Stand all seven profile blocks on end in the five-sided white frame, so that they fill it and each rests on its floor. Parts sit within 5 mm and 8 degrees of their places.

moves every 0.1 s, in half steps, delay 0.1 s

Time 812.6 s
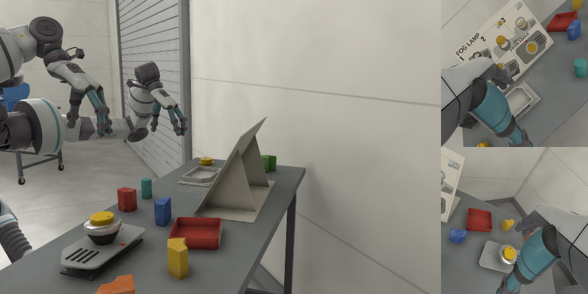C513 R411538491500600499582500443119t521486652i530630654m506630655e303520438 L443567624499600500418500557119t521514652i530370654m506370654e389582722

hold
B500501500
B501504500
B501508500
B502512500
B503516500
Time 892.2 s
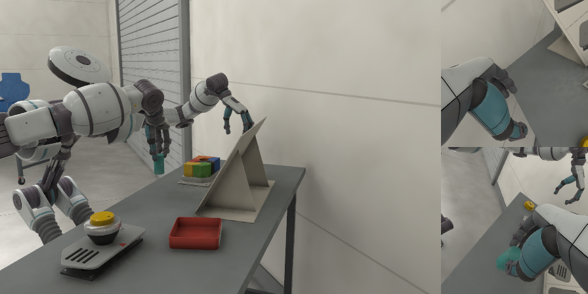C513 R446577581499600500524500597028t521532653i530581654m506581654e355544489 L517580683500600500413500549066t521486653i530398655m506399654e443576784

R565482584e592476543
R567488583e590480548
R568490585e587484550
R568494585500500500500e586482556
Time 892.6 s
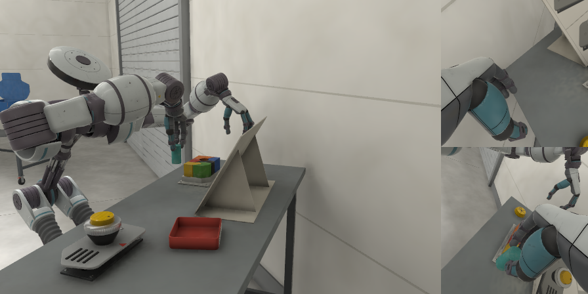C513 R460574599499600501524500597028t521532653i530581654m506581654e375540499 L517580683500600501413500549066t521486653i530398655m506399654e444576784

R567496586e584482561
R567494586e582486565
R568494585e575490565
R565496580e567490564
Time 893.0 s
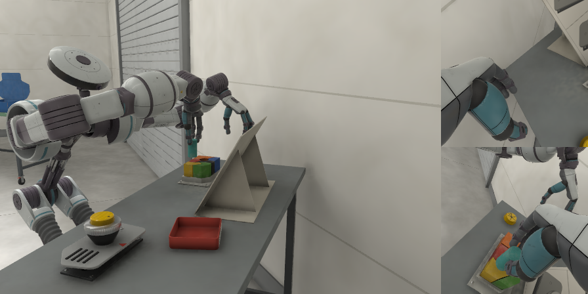C513 R474573618498600500524500597028t521532653i530581654m506581654e393536514 L517580683500600501413500549066t521486653i530398655m506399654e444576784

R547516558e546500545
R527530533
R511526510
hold
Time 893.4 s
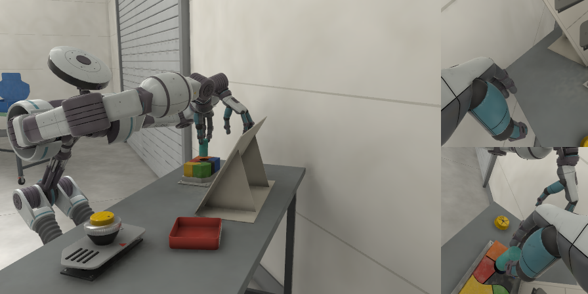C513 R481577626498600500524500597028t521532653i530581654m506581654e401537521 L517580683500600500413500549066t521486653i530398655m506399654e443576784

hold
hold
hold
hold
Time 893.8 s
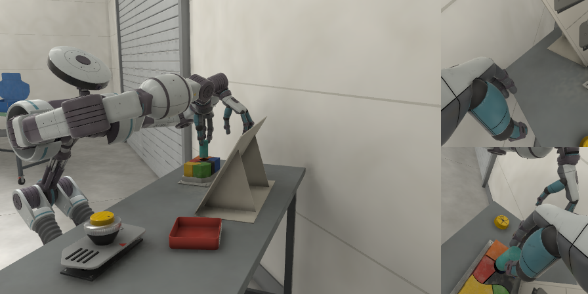C513 R481577626499600500524500597028t521532653i530581654m506581654e401537520 L517580683500600500413500549066t521486653i530398655m506399654e443577784

hold
R500508500
R502514499499500498500
R502516499
R502512499
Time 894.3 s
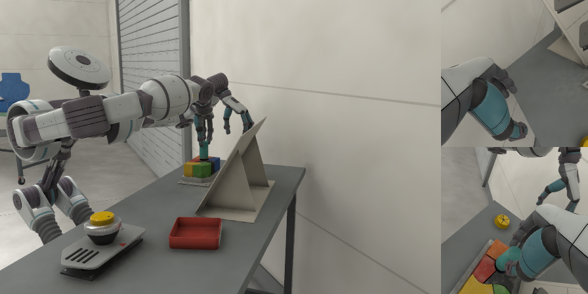C513 R481579626500600500524500597028t521532653i530581654m506581654e401538520 L517580683500600500413500549066t521486653i530398655m506399654e443577784

R500512500
R500510500
R500506500
hold
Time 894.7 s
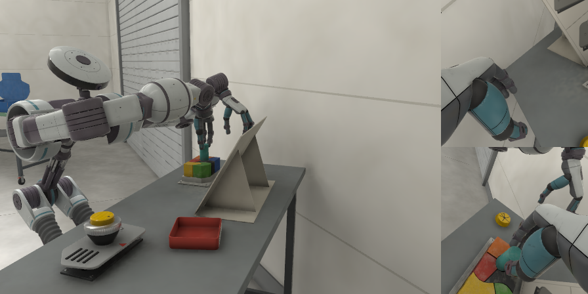C513 R481581626500600500525500597028t521532653i530581654m506581654e401540520 L517580683500600500413500549066t521486653i530398655m506399654e443577784

hold
R500500500
hold
R501504502498500501500
R501512502
R501522502e500500500
